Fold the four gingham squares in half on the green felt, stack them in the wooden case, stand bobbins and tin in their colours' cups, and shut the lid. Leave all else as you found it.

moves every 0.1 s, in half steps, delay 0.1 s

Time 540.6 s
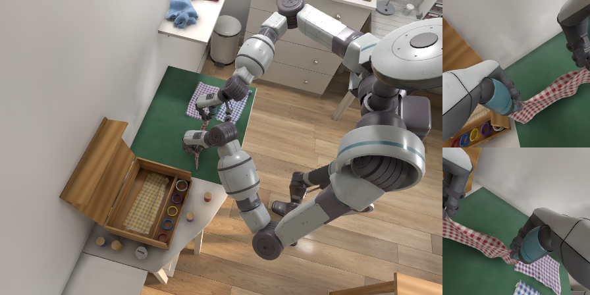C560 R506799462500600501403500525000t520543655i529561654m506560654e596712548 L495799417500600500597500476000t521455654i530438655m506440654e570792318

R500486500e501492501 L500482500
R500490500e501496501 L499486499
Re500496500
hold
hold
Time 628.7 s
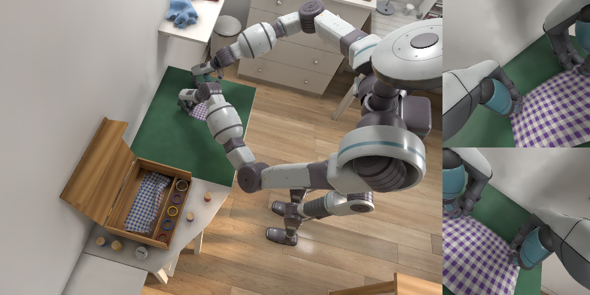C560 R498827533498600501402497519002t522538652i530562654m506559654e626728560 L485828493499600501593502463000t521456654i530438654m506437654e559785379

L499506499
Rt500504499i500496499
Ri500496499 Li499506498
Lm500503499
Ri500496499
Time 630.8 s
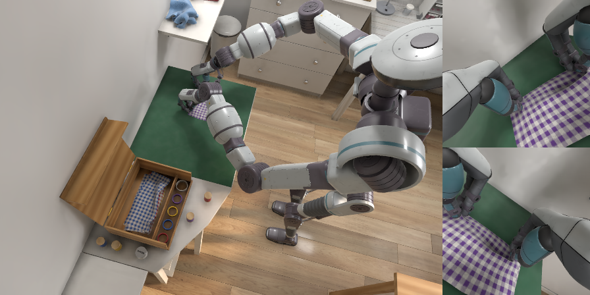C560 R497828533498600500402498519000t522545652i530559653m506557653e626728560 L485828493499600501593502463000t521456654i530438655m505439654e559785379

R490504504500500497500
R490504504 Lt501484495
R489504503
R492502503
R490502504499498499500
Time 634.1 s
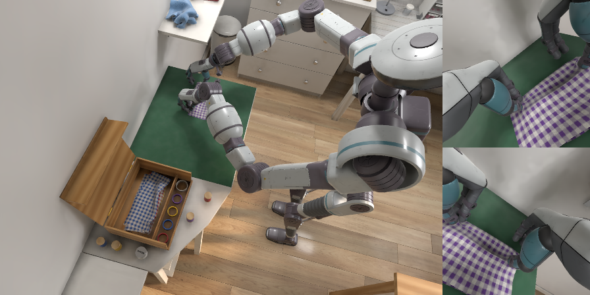C560 R496822533497600501402497519040t521528653i530588655m506588654e626726561 L485828493498600501593502463000t521456654i530438655m505439654e559785379

R507500498
R507500498
hold
R503498497
hold
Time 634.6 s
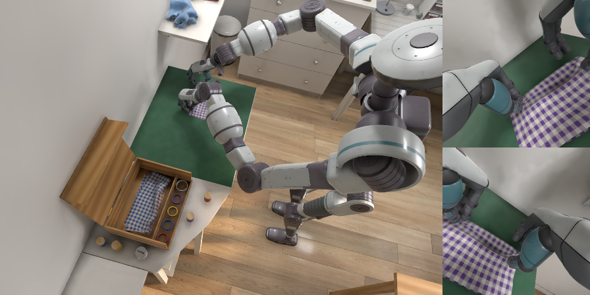C560 R497822533497600501402497519041t521527653i530588655m506588655e627726561 L485828493498600501593502463000t521456654i530438655m505439654e559785379

R503500500
hold
R500502500499498501500
hold
R500500500500500500500
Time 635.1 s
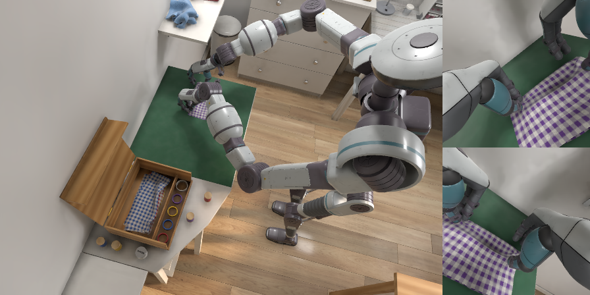C560 R497822533497600500402497518041t521527653i530588655m506588655e628726561 L485828493498600501593502463000t521456654i530438655m505439654e559785379

hold
hold
R499504501t500501500i500498500m500499500
R499508501t500502500
R497512500t500506499i500496499m500498499
R497514500t500501500i500498500m500499500
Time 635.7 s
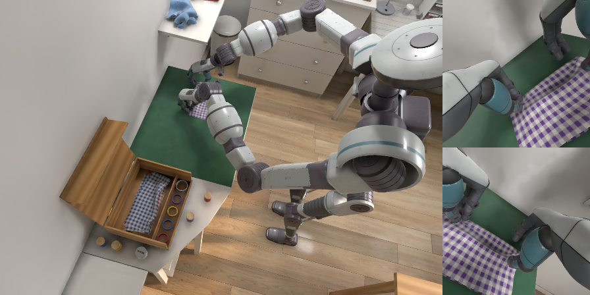C560 R497823533497600501402497518038t521528653i530587655m506587655e627727561 L485828493498600501593502463000t521456654i530438655m505439654e559785379

R496516499499500499500t500504500i500497500m500499500
R496516499t500499500i500501500
R497514500i500501500m500499500
R499510501
R499506501
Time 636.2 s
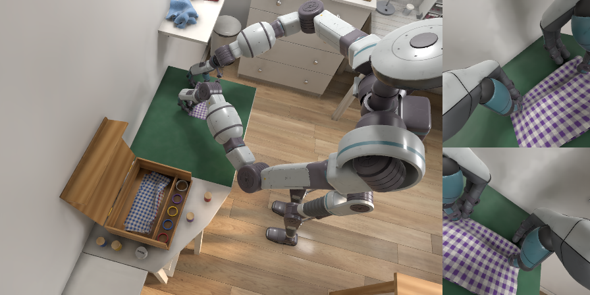C560 R496826533498600500402498518035t521531653i530586655m506586654e626728560 L485828493499600501593502463000t521456654i530438655m505439654e559785379

hold
hold
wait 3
R500502500
R500504500
R500506500
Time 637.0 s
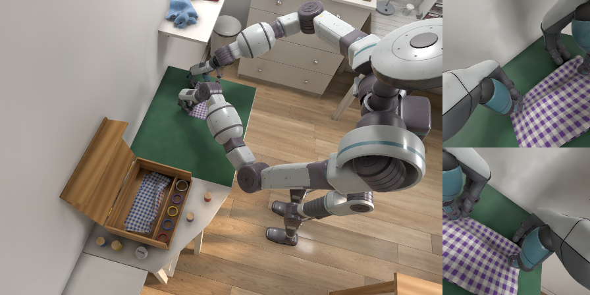C560 R496827533498600500402498518035t521530653i530586655m506586654e626729560 L485828493498600501593502463000t521456654i530438655m505439654e559785379

R500506500
hold
Rt500500501
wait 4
R499506501t500504500i500496500m500497500
R496506501t500506500i500495500m500495500
R494506503i500495500
R494506503t500502499i500495500m500495500
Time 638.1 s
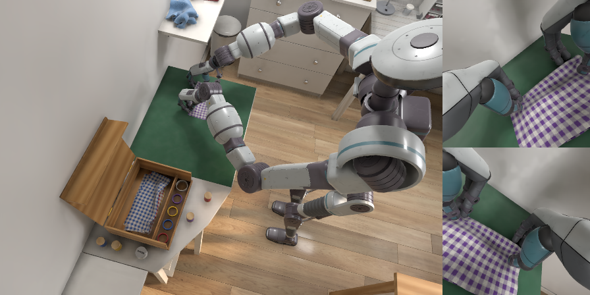C560 R496827533498600500402498518031t521531654i530582655m506582654e625729560 L485828493498600501593502463000t521456654i530438655m505439654e559785379

R493504502i500495500m500495500
R493504502i500494500m500495500
R493504502i500494500m500495500
R494504503i500494500m500495500
R493504502i500494500m500495500
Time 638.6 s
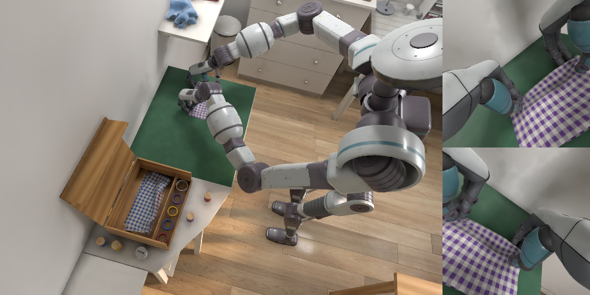C560 R495827533498600500402498518023t521531653i530574655m506575654e624729559 L485828493498600501593502463000t521456654i530438655m505439654e559785379

R493504502i500494500m500495500
Ri500494500m500495500
R497506500i500494500m500495500
Ri500493499m500495500
Ri500494499m500495500
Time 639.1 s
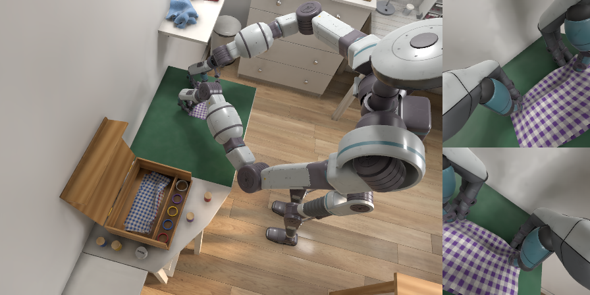C560 R493827534498600500402498518015t521531653i530565655m506567655e623729559 L485828493498600501593502463000t521456654i530438655m505439654e559785379

Rm500495500
Rt501503500i500499500m500498500
Rt501508499i500497499m500499499
Rt501513498i499494498m500498498
Rt502515497i499492497m500497498
